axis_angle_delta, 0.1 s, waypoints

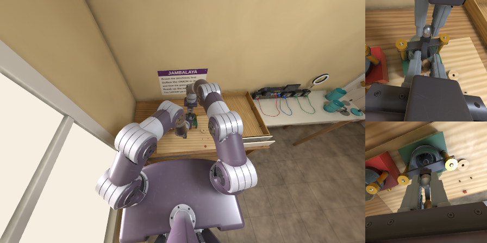R 575 -123 1077, -1 0 -100, -19 -98 1, 20. L 509 -102 1070, 76 -31 -57, -38 -92 0, 21. Base. Camera 13 -8 1844, 52 -5 -85, -10 -100 0

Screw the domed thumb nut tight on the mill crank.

right position: 0.1 0.0 0.0; rotation: -0.02 -0.02 1.00 1.5; gripper: 0.8
left position: 0.0 0.1 0.0; rotation: -0.46 -0.87 -0.16 0.2; gripper: 1.8
base: 0.0 0.1 0.0
